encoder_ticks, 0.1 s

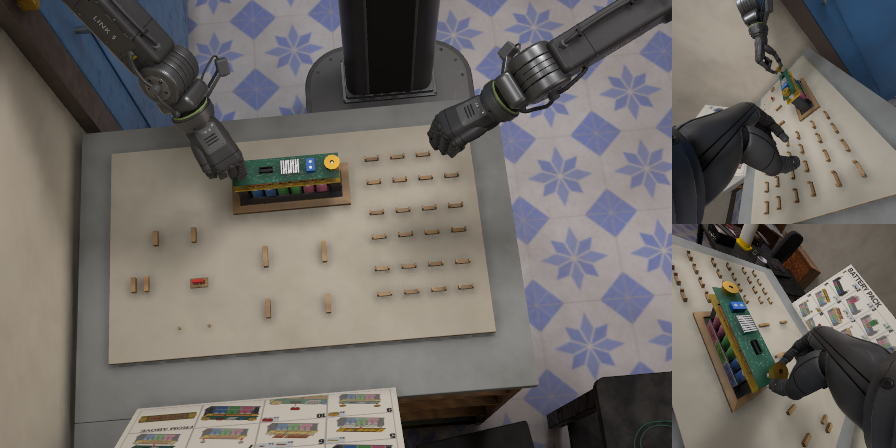R joints 80 76 -123 112 38 -17 41, 426 -300 128, 1 2 -100, 87 50 2, 11, tips 12 23 104, 13 55 105, 5 38 53, -9 36 47, -18 35 43. L joints 57 46 -91 109 69 -29 -21, 423 45 143, 12 -13 -98, -16 98 -15, 13, tips 12 -21 105, 13 -57 105, 6 -37 62, -8 -34 55, -18 -32 50. Torso joints 923. Base. Camera 961 -103 1364, -32 -3 -95, 7 100 -6
2959,2908,649,3323,2482,1852,2514,11,12,23,104,13,55,105,5,38,53,-9,36,47,-18,35,43,2696,2574,1012,3290,2836,1715,1805,13,12,-21,105,13,-57,105,6,-37,62,-8,-34,55,-18,-32,50,923,0,0,2048

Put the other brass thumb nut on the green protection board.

2956,2905,653,3325,2478,1848,2520,0,13,33,101,14,46,103,5,38,53,-9,36,47,-18,35,43,2696,2574,1011,3290,2836,1715,1805,13,13,-21,105,13,-58,105,6,-37,62,-8,-34,55,-17,-32,50,923,0,0,2048
